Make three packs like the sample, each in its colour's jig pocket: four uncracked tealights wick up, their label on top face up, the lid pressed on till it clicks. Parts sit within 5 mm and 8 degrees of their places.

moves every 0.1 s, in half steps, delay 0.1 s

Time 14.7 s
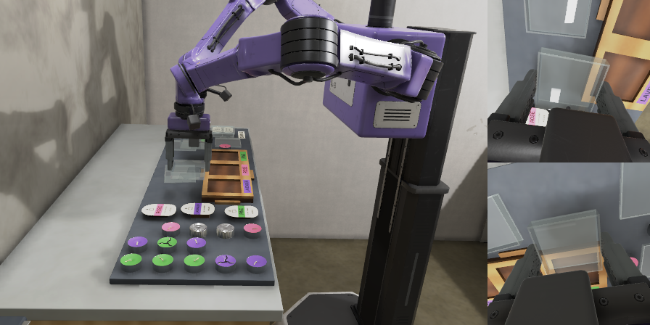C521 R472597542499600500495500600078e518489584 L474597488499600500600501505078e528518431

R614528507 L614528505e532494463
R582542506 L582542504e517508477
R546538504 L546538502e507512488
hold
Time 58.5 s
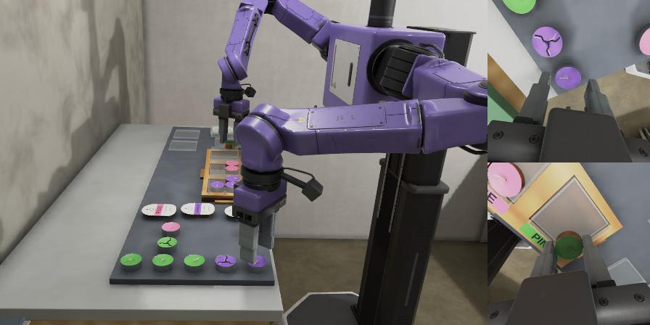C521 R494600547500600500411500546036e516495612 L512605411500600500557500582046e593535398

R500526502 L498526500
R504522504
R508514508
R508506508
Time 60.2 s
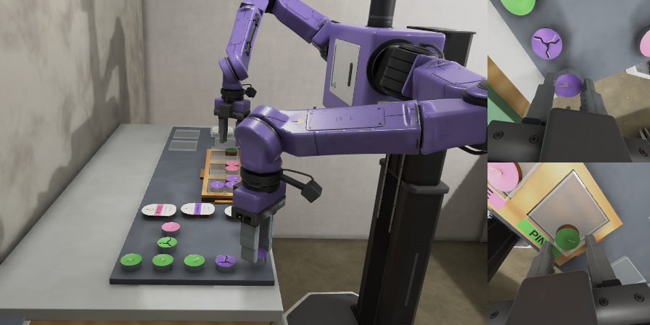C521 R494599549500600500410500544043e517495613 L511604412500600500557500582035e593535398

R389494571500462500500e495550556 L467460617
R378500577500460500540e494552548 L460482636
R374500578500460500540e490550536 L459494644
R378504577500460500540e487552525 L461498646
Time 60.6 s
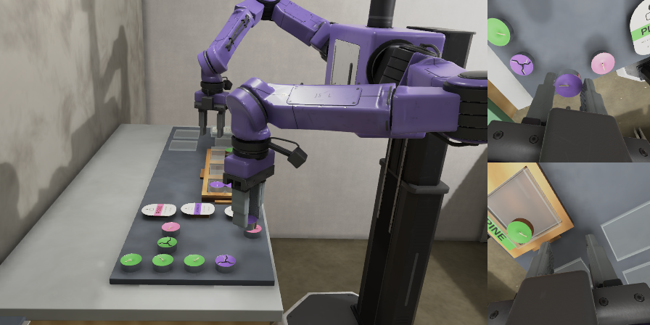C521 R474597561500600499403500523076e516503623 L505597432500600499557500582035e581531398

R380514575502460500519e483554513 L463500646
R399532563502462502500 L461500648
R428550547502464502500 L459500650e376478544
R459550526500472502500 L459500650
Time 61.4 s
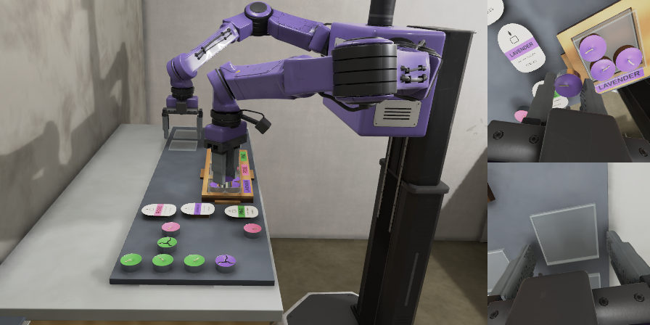C521 R455605573500600500400500495094e512514623 L493597476501600499557500582035e547524411

L469514611e422504577
L478516579
L488512543
R502500498
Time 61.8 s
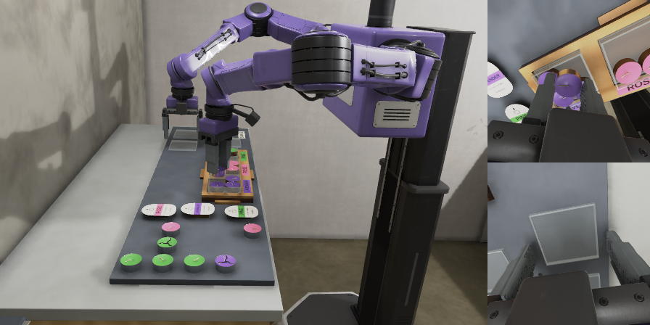C521 R455606573500600500400500495094e512514624 L489599493501600499557500582035e533523424

hold
hold
hold
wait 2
L500500498
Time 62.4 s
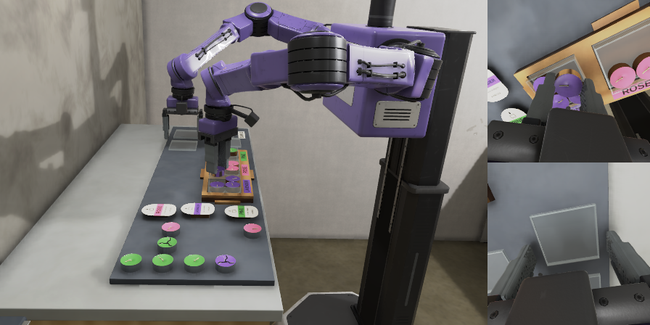C521 R456606573500600500400500495094e512514624 L488600494500600500557500582035e532523425

L500500496
hold
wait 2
L500506500
L500514500
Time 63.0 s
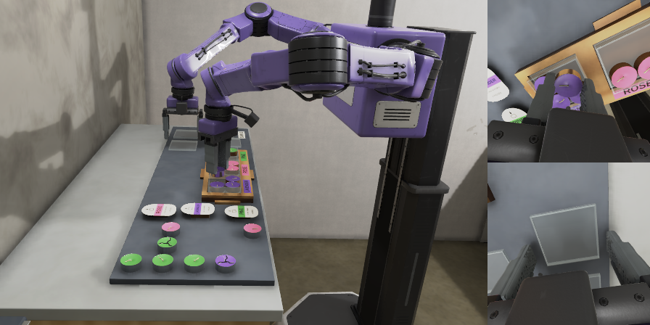C521 R456606573500600500400500495094e512514624 L488600494500600500557500582035e532523425

L500522500
L500524500
L500520502
L500514502500500500510
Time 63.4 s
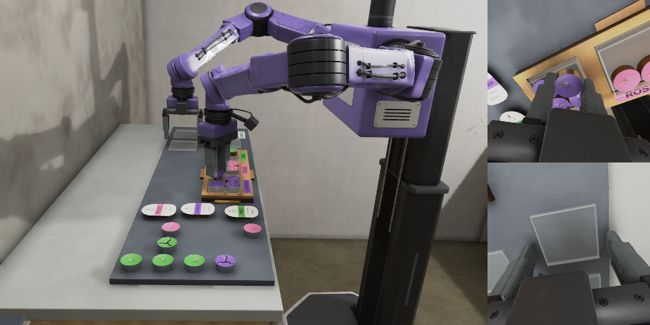C521 R456606573500600500400500495094e512514624 L488602494500600500557500582035e531525426

L500506500500500500507
L502502500
hold
L500496500
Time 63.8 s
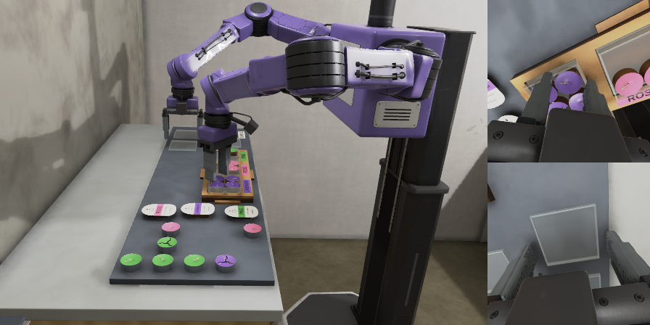C521 R456606573500600500400500495094e512514624 L488604494500600500557500582042e531525426

L500474500
L500454500e506482496
L500454500
hold
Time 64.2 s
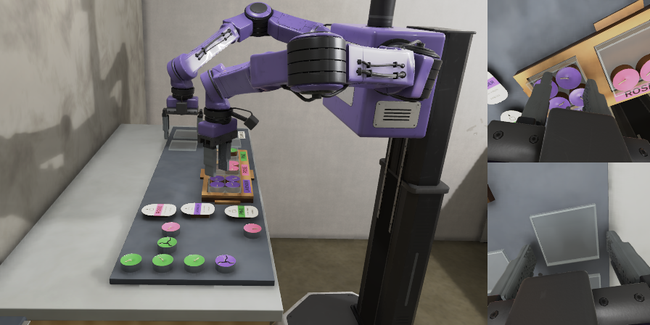C521 R456606573500600500400500495094e512515624 L488599494500600500557500582042e532523425

hold
hold
hold
hold
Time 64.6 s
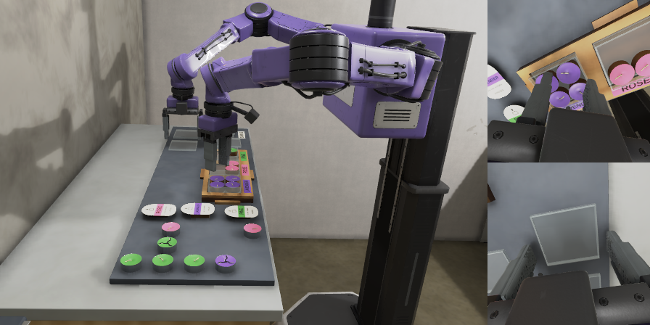C521 R456606573500600500400500495094e512515624 L488598494500600500557500582042e532523425

L493500470500486500500
L485498437500470500500
L478498407500456500500e542500454
L475498395500452500521e546502452
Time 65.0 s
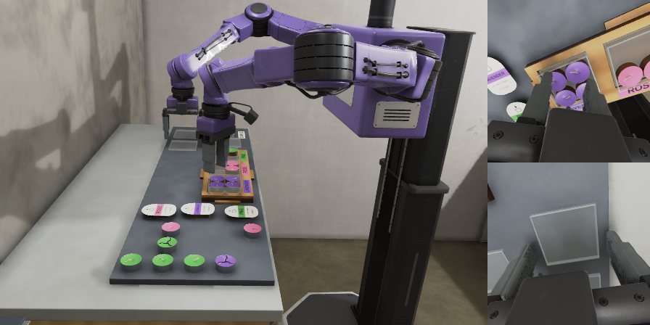C521 R456606573500600500400500495094e512515624 L487598489500600500549500587042e534522423

L475500391500450500500e548508452
L475502391500450500500
L475512397498450500500
L476524407498450500500
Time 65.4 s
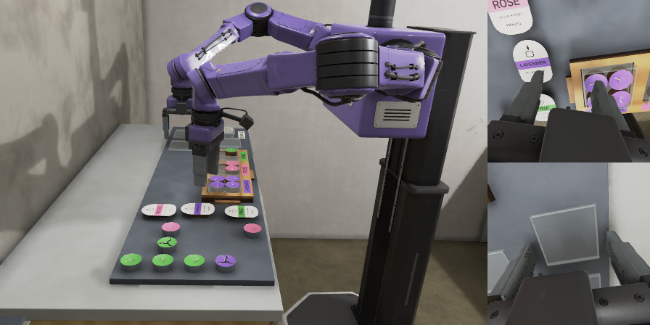C521 R456606573500600500400500495094e512514624 L483598472500600500524499597063e541523416

L483538431498454500500
L490544453500460500500
L495534478500474500500
L498520490
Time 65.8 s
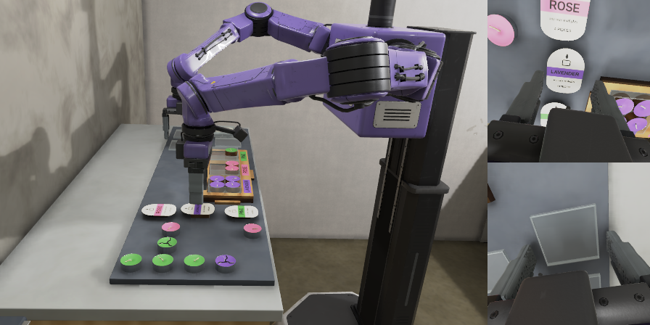C521 R456606573500600500400500495094e512514624 L480603461500600500499500600063e545524413

hold
L500502500
hold
hold
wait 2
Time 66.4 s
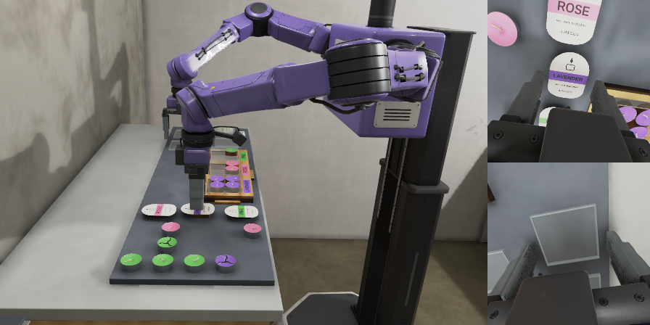C521 R456606573500600500400500495094e512514624 L480605460500600500496500600063e545525413

hold
L500500502
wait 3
L502516498500498500500
L502530498e500518498
L500534496
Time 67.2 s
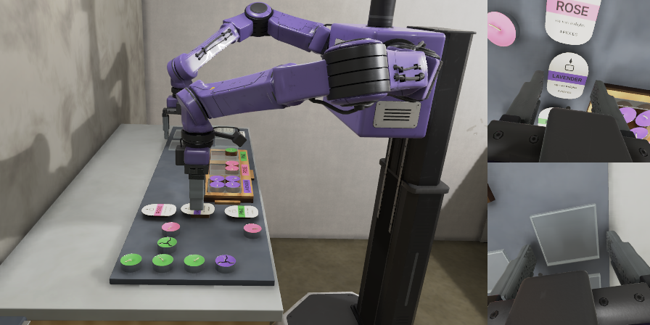C521 R456606573500600500400500495094e512514624 L480606460500600500496500600063e544525413

L500526498
hold
hold
hold
